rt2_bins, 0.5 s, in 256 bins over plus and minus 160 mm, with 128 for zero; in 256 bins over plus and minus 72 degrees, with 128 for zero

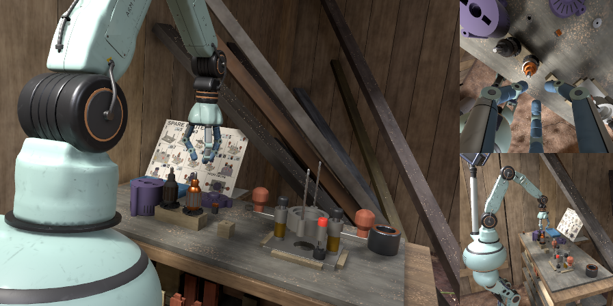R 411 -114 226, 0 -1 -100, -10 -99 1, 33, tips 0 -25 147, 21 12 147, -21 12 146. Base. Camera -543 -317 422, 97 13 -18, 15 -98 9

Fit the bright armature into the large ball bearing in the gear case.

0 129 141 112 128 128 128 196 128 128 128 128 128 128 128 128 128 128 128 128
